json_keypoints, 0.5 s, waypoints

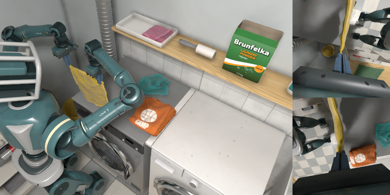R 381 -68 1175, 0 0 -100, 100 5 0, 4. L 374 177 1172, 0 1 -100, -100 -1 0, 2. Base. Camera -145 -765 1998, 53 40 -75, 61 -79 1
{"right": {"points": [380.6, -68.0, 1294.7, 369.0, -68.4, 1174.7, 392.5, -67.3, 1174.7]}, "left": {"points": [374.7, 176.5, 1291.6, 363.1, 177.3, 1171.6, 385.4, 177.6, 1171.6]}, "base": [0.0, 0.0, 0.000]}

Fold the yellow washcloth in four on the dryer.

{"right": {"points": [380.6, -67.9, 1294.7, 368.9, -68.4, 1174.7, 392.6, -67.3, 1174.7]}, "left": {"points": [374.7, 176.5, 1291.6, 362.5, 177.3, 1171.6, 385.9, 177.6, 1171.5]}, "base": [0.1, 0.1, 0.000]}
